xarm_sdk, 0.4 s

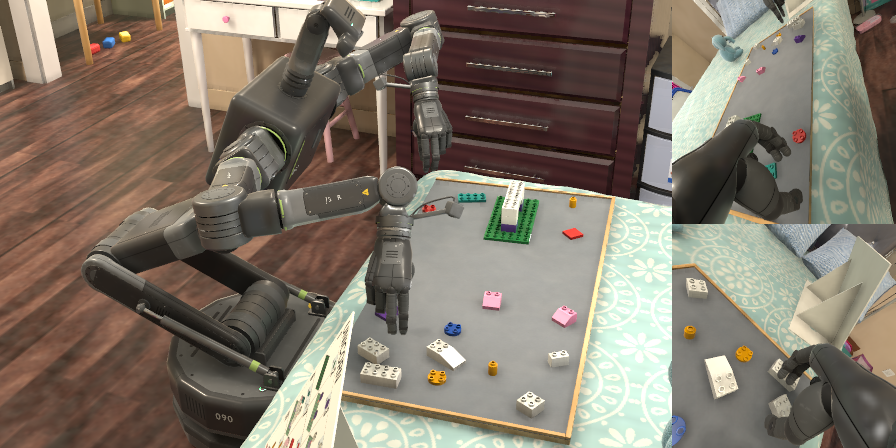R 536 -513 93, 0 1 -100, 17 -98 -1, 47, tips 15 15 124, 23 78 125, 6 78 125, -10 40 66, -21 39 60. L 422 96 95, 0 0 -100, -50 87 0, 43, tips 15 -17 124, 23 -75 125, 7 -76 125, -10 -40 66, -21 -39 60. Base. Camera 906 -1732 1000, -32 81 -49, 94 34 -5
right.set_servo_cartesian([535.8, -512.5, 92.6, -179.5, 0.2, 10.1])
right.set_gripper_position(418)
right.move_thumb(15.1, 15.4, 124.5)
right.move_index(23.4, 77.7, 124.9)
right.move_middle(6.2, 77.5, 125.4)
right.move_ring(-10.1, 40.3, 66.3)
right.move_little(-21.3, 38.9, 59.7)
left.set_servo_cartesian([422.1, 95.7, 94.8, 179.8, 0.0, -150.2])
left.set_gripper_position(384)
left.move_thumb(15.0, -17.4, 124.2)
left.move_index(23.2, -75.3, 125.1)
left.move_middle(6.6, -76.3, 124.7)
left.move_ring(-10.1, -39.8, 66.1)
left.move_little(-21.3, -39.2, 59.8)
base.move(0.0, 0.0, 0.0)

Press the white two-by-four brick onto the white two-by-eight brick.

right.set_servo_cartesian([520.2, -589.7, 56.0, -179.9, -0.1, 1.6])
right.set_gripper_position(422)
right.move_thumb(15.4, 14.6, 124.6)
right.move_ring(-10.2, 40.3, 66.4)
right.move_little(-20.9, 39.0, 59.7)
left.set_servo_cartesian([422.2, 95.7, 94.7, 179.9, -0.1, -150.2])
left.set_gripper_position(383)
left.move_thumb(15.1, -16.9, 124.2)
left.move_index(23.2, -75.6, 125.1)
left.move_middle(6.6, -76.1, 124.6)
left.move_little(-21.0, -39.3, 59.8)
base.move(-0.1, 0.1, 0.0)
